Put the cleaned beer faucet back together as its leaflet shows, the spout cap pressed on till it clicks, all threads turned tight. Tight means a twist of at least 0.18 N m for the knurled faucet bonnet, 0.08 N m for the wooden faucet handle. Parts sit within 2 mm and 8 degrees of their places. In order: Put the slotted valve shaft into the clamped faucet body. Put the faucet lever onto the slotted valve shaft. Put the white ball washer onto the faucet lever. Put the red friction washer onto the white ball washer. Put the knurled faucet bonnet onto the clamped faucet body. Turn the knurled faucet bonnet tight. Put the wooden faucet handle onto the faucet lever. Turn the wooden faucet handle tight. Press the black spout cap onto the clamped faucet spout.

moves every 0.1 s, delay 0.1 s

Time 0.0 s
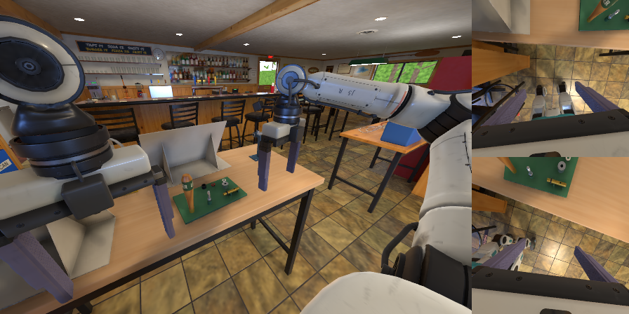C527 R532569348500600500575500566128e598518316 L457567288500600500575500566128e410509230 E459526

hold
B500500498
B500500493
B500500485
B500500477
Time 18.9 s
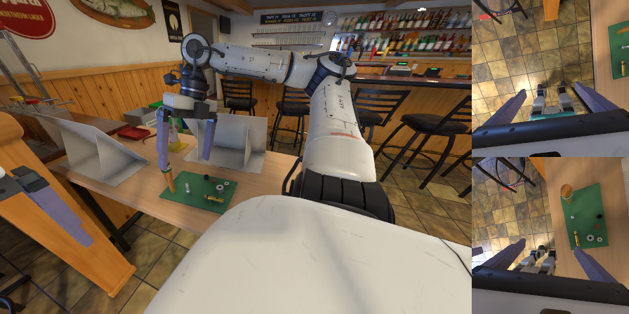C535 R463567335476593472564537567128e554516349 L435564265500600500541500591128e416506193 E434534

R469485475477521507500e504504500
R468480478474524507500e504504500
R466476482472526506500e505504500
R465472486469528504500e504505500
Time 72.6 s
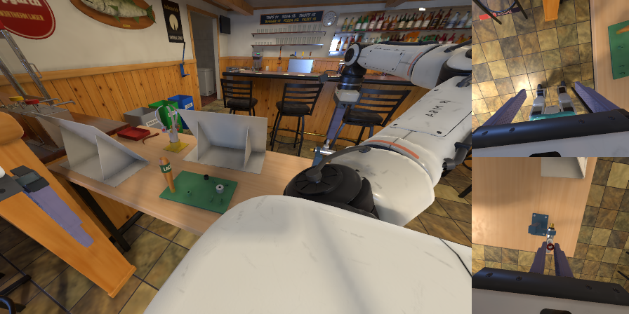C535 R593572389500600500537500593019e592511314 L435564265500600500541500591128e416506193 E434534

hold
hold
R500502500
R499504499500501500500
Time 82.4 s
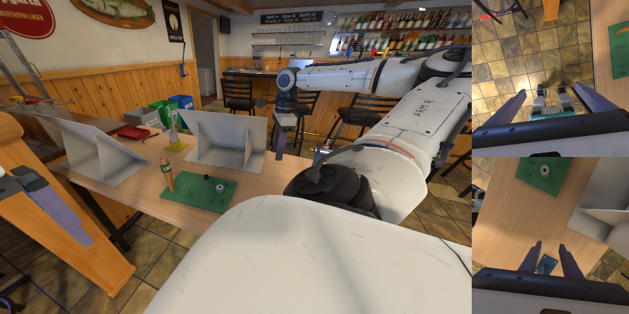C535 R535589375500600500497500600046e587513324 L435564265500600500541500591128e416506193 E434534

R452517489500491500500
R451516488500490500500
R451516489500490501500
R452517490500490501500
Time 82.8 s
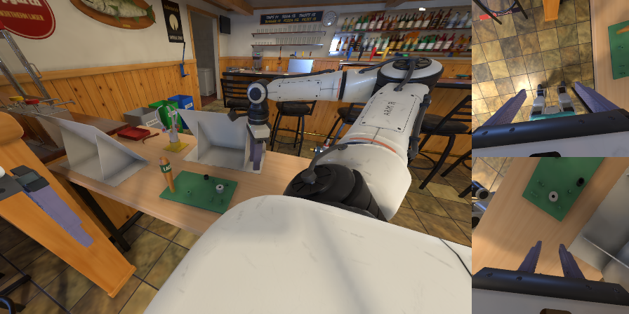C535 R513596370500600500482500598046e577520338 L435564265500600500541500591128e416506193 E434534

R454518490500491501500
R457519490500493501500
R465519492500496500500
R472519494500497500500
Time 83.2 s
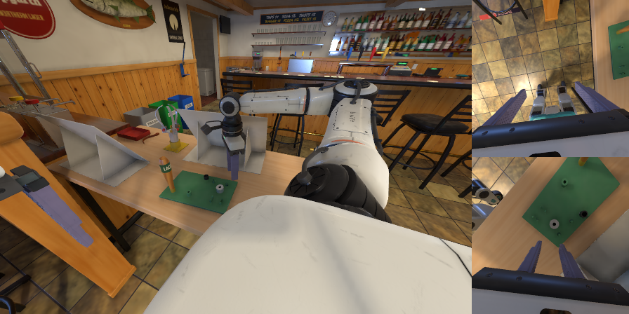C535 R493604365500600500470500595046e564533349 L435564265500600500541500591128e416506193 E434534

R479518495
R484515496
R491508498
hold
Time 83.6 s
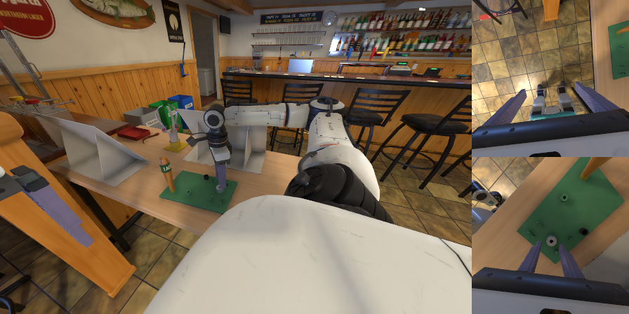C535 R484612363500600499468500595046e558541352 L435564265500600500541500591128e416506193 E434534

R500500500
hold
R500502500
R500508501
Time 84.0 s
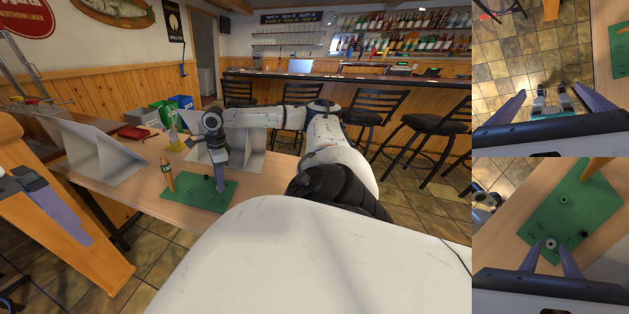C535 R484612363500600500469500595046e558541352 L435564265500600500541500591128e416506193 E434534

R500514501
R499515500
R500513500
R500510500
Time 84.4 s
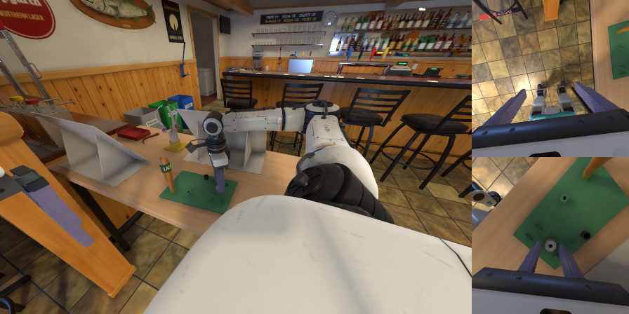C535 R484617363500600500468500595046e558542353 L435564265500600500541500591128e416506193 E434534

R500507500
R500504500
hold
hold
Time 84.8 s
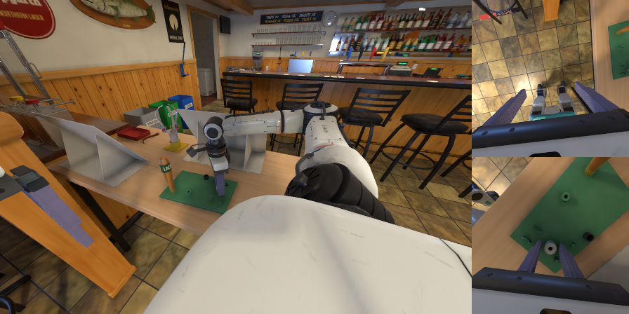C535 R484620364500600500468500595046e558542353 L435564265500600500541500591128e416506193 E434534

hold
R500500500500500500460
R500500500500500500460
R500500500500500500460
R500500500500500500462
hold
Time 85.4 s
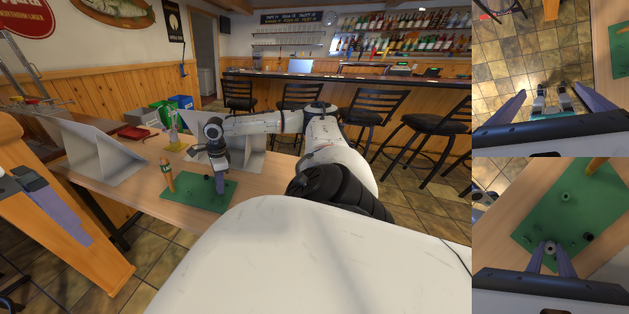C535 R484620364500600500468500595029e558542353 L435564265500600500541500591128e416506193 E434534

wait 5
R500489500
R503478501
R512472503500499500500
R523470505500497500500
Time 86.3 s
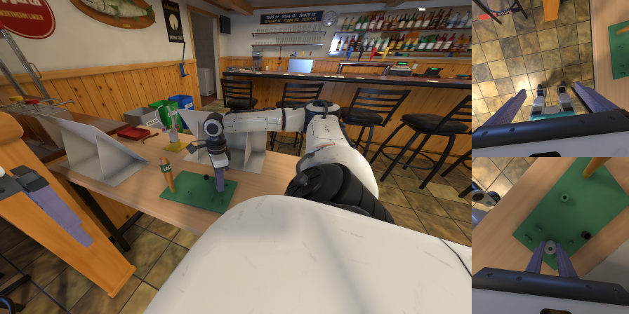C535 R485614364500600500468500595029e560538352 L435564265500600500541500591128e416506193 E434534

R534473508500496500500
R542477509499495500500
R545479510499495500500
R546479510500496500500
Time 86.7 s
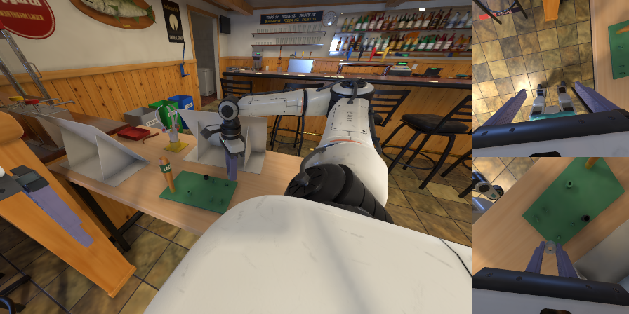C535 R501602368499600500462500592029e573522341 L435564265500600500541500591128e416506193 E434534

R546479510500495500500
R546479511500495499500e524486472
R546479511500495499500
R546479510500495499500
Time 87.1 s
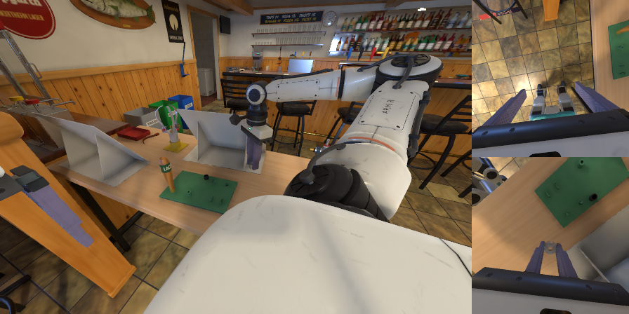C535 R522593372499600500455500589029e584514328 L435564265500600500541500591128e416506193 E434534

R546479510500495499500
R545479511500495500500
R545479511500495500500
R546479510500495499500
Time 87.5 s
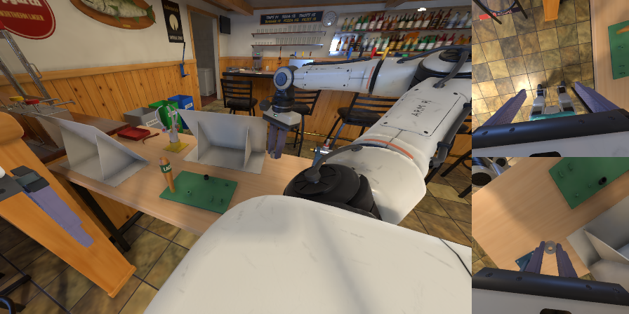C535 R542584377499600500449500586029e591512318 L435564265500600500541500591128e416506193 E434534

R546479510500495499500
R546479511500495499500
R546479511500495499500
R545481510500495500500
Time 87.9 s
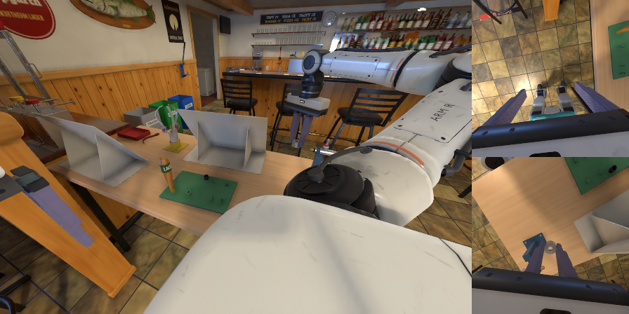C535 R563574382499600500442500582029e594512313 L435564265500600500541500591128e416506193 E434534

R543486510500496500500
R541492510500497499500
R537499509501497499500
R531504508
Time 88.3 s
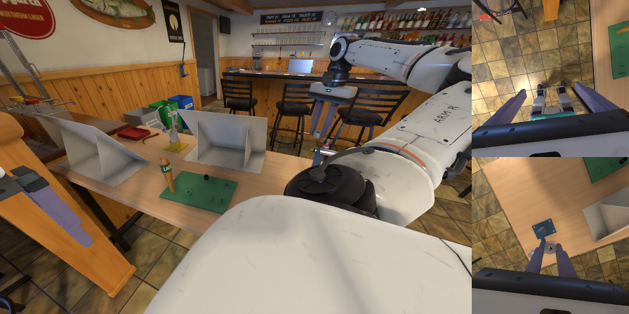C535 R582569386499600499437500578029e594514313 L435564265500600500541500591128e416506193 E434534

R526507506
R520507504500500499500
R511505503
R503501501
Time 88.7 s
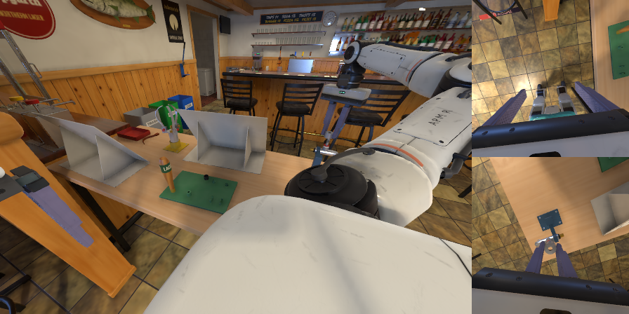C535 R593572388499600500437500577029e594516315 L435564265500600500541500591128e416506193 E434534

hold
hold
R500500500
R499502500
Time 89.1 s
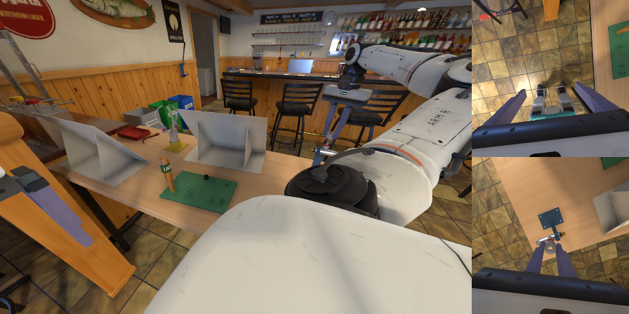C535 R593572389500600500437500577029e594516314 L435564265500600500541500591128e416506193 E434534

R498504500
R499505500
R500505500
R500505500
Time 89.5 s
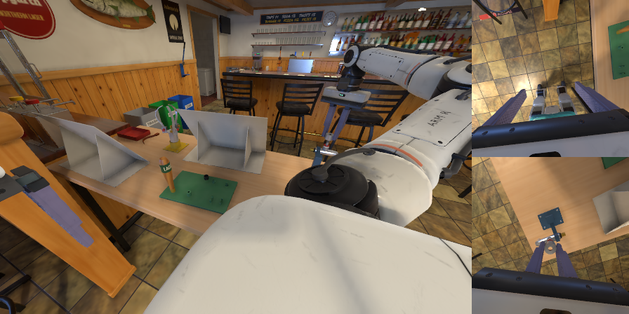C535 R592574389500600500437500577029e595517314 L435564265500600500541500591128e416506193 E434534

R499505500
R500505500
R500505500
R500505500
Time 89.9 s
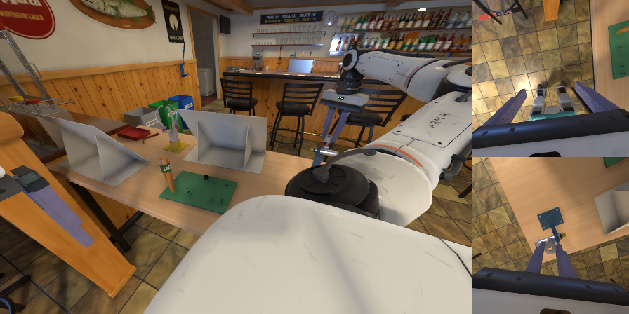C535 R592576389500600500437500577029e595518314 L435564265500600500541500591128e416506193 E434534

R500505500e500499500
R500505500e500498499
R500505500
R500506499
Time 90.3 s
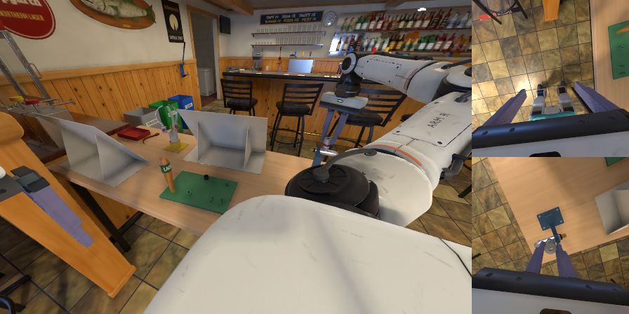C535 R592578389500600500437500577029e596518314 L435564265500600500541500591128e416506193 E434534

R500500500
R500500501
hold
hold
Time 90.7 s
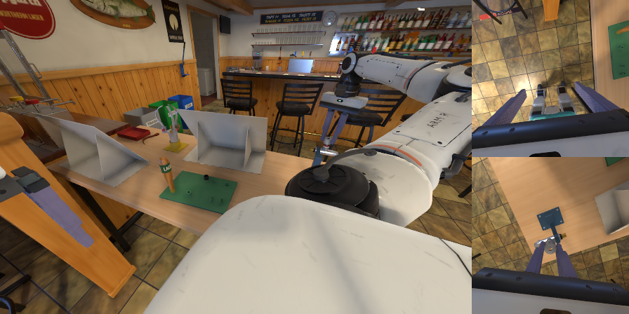C535 R592578389500600500437500577029e595517314 L435564265500600500541500591128e416506193 E434534

hold
hold
R500494500
R500488500
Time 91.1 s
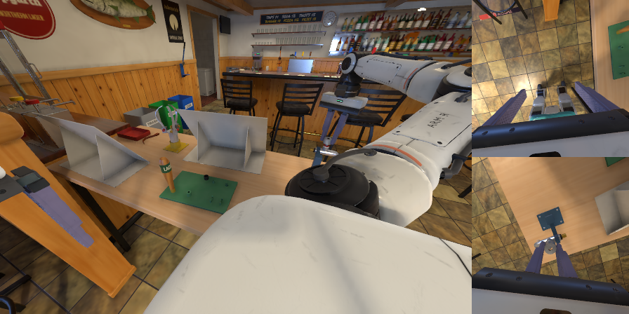C535 R592577389500600500437500577029e595517314 L435564265500600500541500591128e416506193 E434534

R500486499
R500487500
R501492500
hold
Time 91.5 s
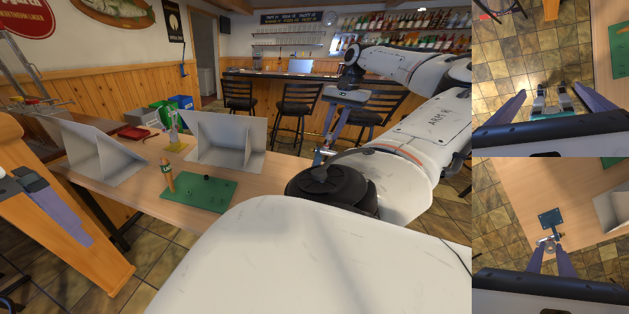C535 R592572388500600500437500577029e594515314 L435564265500600500541500591128e416506193 E434534

R500500500
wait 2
R500502500
R500504500
R500505500
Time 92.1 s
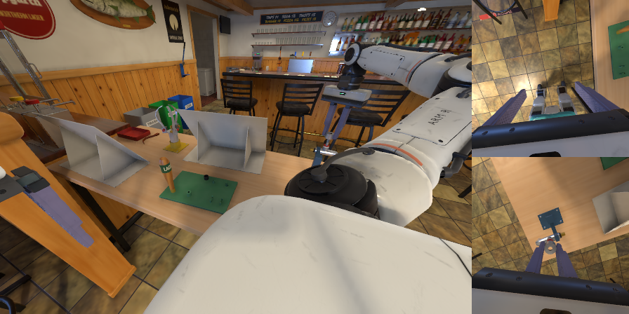C535 R592573388500600500437500577029e595516314 L435564265500600500541500591128e416506193 E434534

R500505500
R500505500
R500505500
R500506500
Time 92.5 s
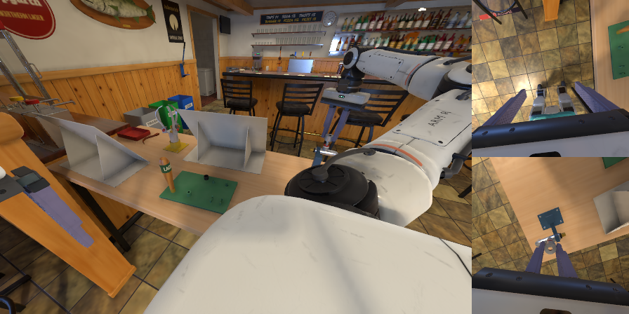C535 R592575388500600500437500577029e595517314 L435564265500600500541500591128e416506193 E434534

R500506500
R500505500
R499505500
R499505500
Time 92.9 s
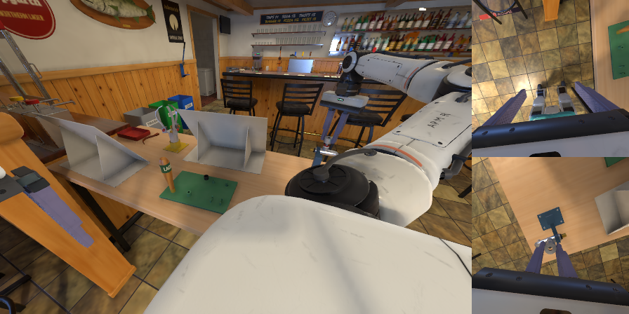C535 R592577388500600500437500577029e595518314 L435564265500600500541500591128e416506193 E434534

R500505500
R500505500
R500505500
R501505499
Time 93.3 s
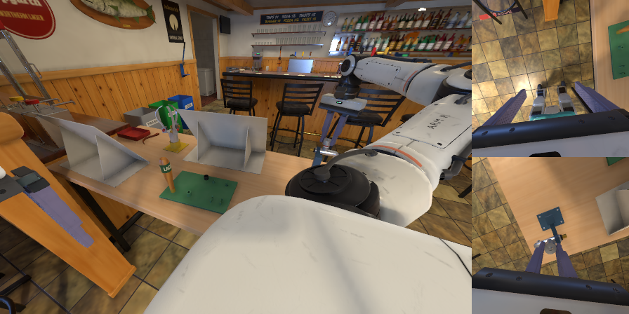C535 R592580388500600500437500577029e596519314 L435564265500600500541500591128e416506193 E434534

R501505499
R501505500
R500505500
R500505500
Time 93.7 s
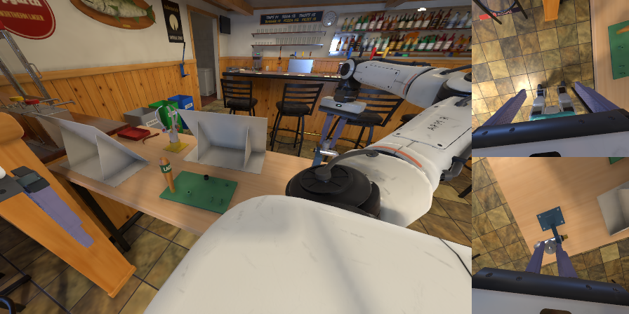C535 R592582388500600500437500577029e596520314 L435564265500600500541500591128e416506193 E434534

R500505500
R500500500
hold
hold
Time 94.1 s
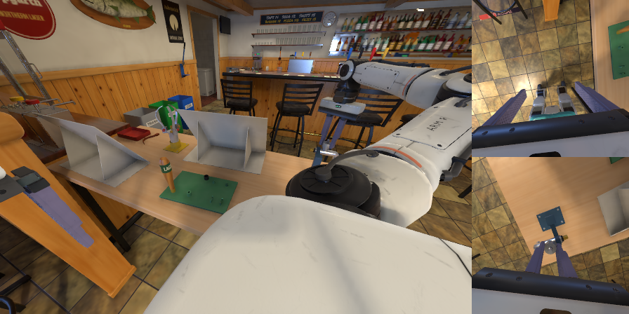C535 R592582388500600500437500577029e596520313 L435564265500600500541500591128e416506193 E434534

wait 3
R501500500
R502501500
R501501501
hold
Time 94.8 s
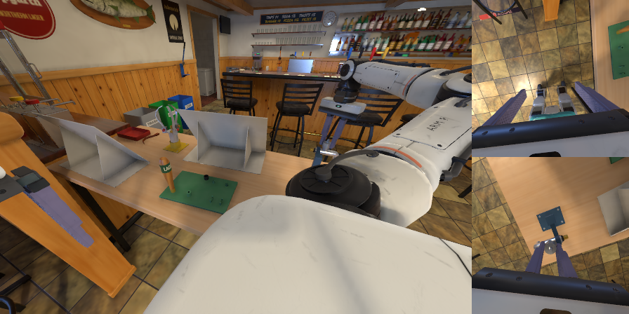C535 R593582388500600500437500577029e596520314 L435564265500600500541500591128e416506193 E434534

R499501501500500499500
R498501500
hold
R500502499
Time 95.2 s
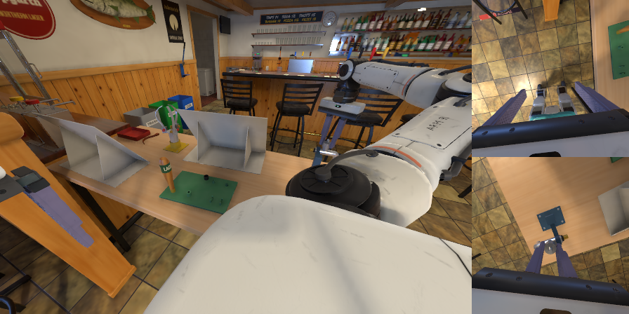C535 R593582388501600500437501578029e596520314 L435564265500600500541500591128e416506193 E434534

hold
R501502499
R501503500499500500500
R500504500
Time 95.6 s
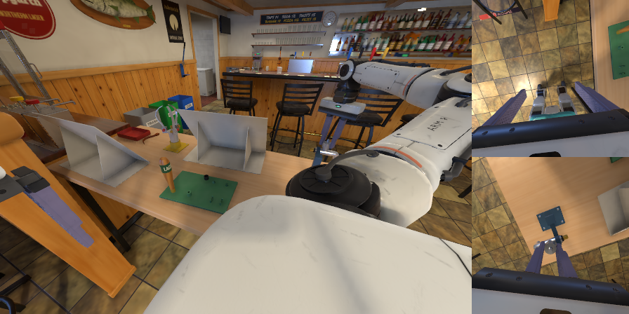C535 R593582388500600500437500578029e596520314 L435564265500600500541500591128e416506193 E434534

R500505500
hold
hold
R500503500
R499502500
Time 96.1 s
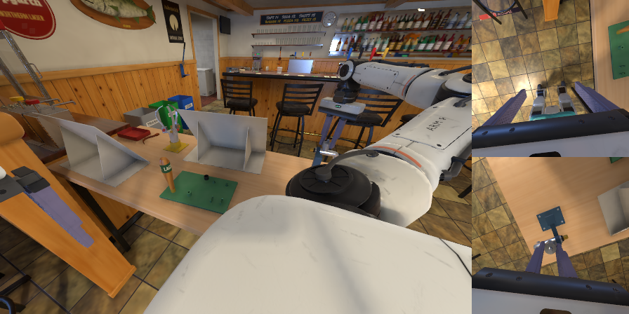C535 R593582388500600500437500578029e596520314 L435564265500600500541500591128e416506193 E434534

hold
R500501499
R501501499
hold
R502501500
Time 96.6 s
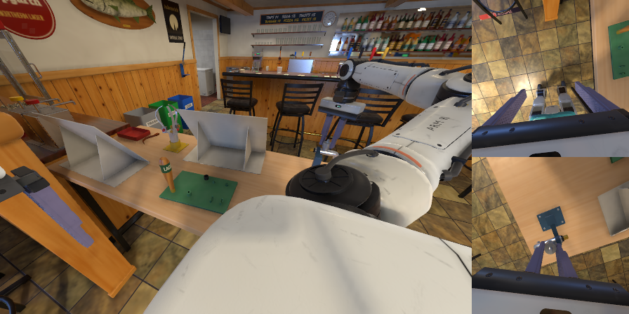C535 R593582388500600499437501578029e596520314 L435564265500600500541500591128e416506193 E434534

R502501501
R501501502
R500502502
R500503501
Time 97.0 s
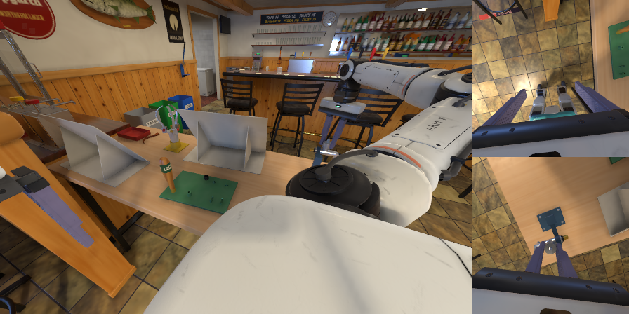C535 R593582388500600499437501577029e596520314 L435564265500600500541500591128e416506193 E434534

R500504501
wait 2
R500503501
R500502501
hold
R499501501
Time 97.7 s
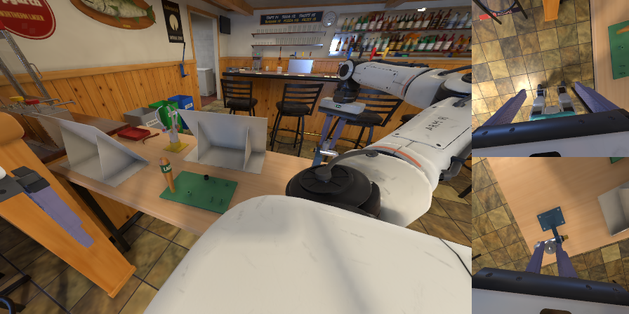C535 R593582388500600499437501578029e596520314 L435564265500600500541500591128e416506193 E434534

R499501500
R500501500
hold
R501501500
hold
R501502501
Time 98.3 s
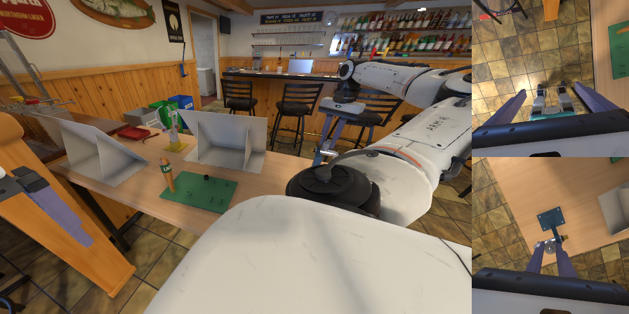C535 R593582388500600499437501578029e596520314 L435564265500600500541500591128e416506193 E434534

R501503501
R500504501
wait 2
R500503501
R500502502
R499501502
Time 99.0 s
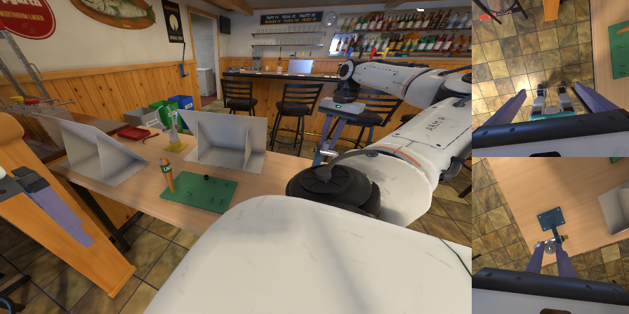C535 R593582388500600499437501578029e596520314 L435564265500600500541500591128e416506193 E434534

R499501501
R499501499
hold
R501501499
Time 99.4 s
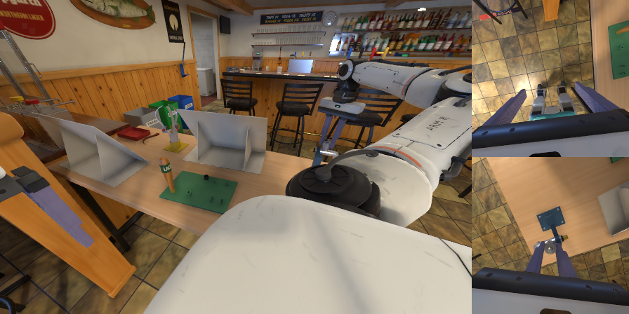C535 R592582388501600499437501578029e596520314 L435564265500600500541500591128e416506193 E434534

R502501499
R502500501
R502500502
R501501501
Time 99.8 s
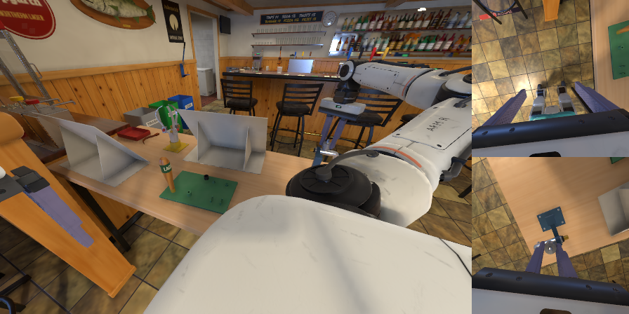C535 R593583388500600499437501577029e596520314 L435564265500600500541500591128e416506193 E434534

R500503501
hold
hold
R501500501500523499500
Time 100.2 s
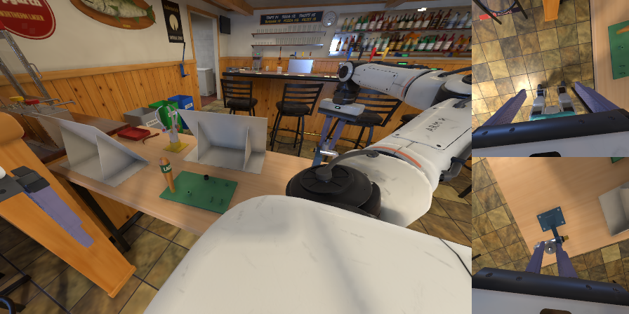C535 R593583388500600499437501578029e596520314 L435564265500600500541500591128e416506193 E434534

R501500501500547499500
R501500501500555499500
R501500501500555499500e496488499
R501500501500555498500
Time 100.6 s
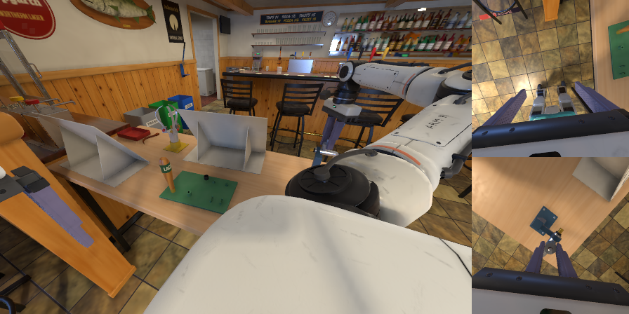C535 R592583388499600499508501600029e595517314 L435564265500600500541500591128e416506193 E434534

R501500500500556498500
R501500500500556499500
R501500500500555499500
R501500500500554498500e493486501
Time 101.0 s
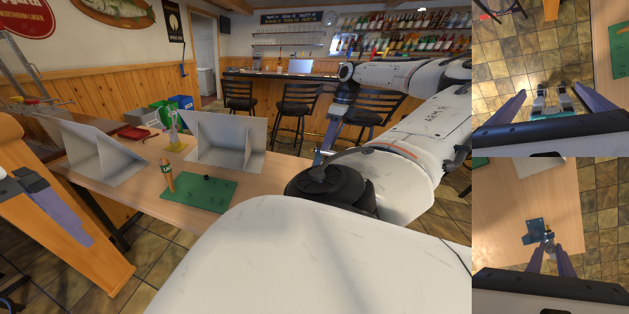C535 R593584388500600499580501559029e594513313 L435564265500600500541500591128e416506193 E434534

R501500500500555498500
R501500500500555499500
R501500500500555499500
R500500500500555498500e490485502
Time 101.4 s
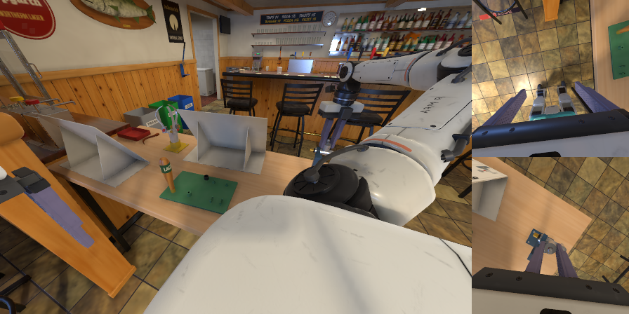C535 R593584388499600499598501479029e591508314 L435564265500600500541500591128e416506193 E434534

R500500500500554498500
R500500500500554498500
R500500500499555499500e487486505
R500500500499555499500
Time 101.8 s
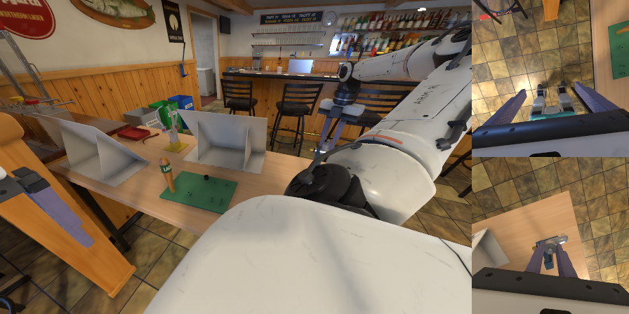C535 R592584388500600500550500413029e586502315 L435564265500600500541500591128e416506193 E434534

R500500500499554498500
R500500500499554499500
R500500500500555499500e491493504
R500500501500555499500e497498502
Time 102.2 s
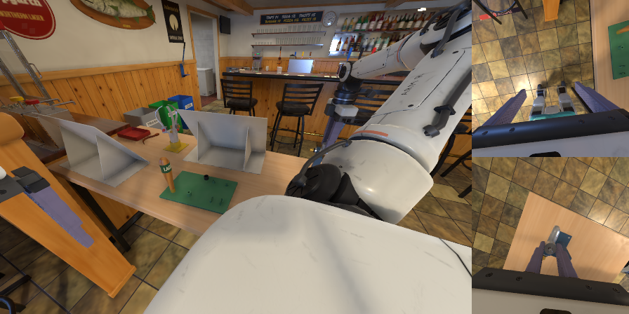C535 R593584388500600500468500405029e582497316 L435564265500600500541500591128e416506193 E434534

R500500501500555499500
R500500501500555499500
R500500501500551499500
R500500501500531499500
